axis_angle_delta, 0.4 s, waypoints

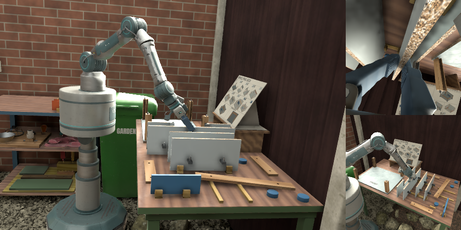R 652 -332 908, 62 11 -78, -17 99 0, 11. Base. Camera 586 -1770 1312, -2 97 -23, 100 4 7

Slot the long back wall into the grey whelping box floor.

position: 0.2 2.2 14.8; rotation: -0.06 0.40 -0.92 4.6; gripper: 0.0
base: 0.0 0.0 0.0
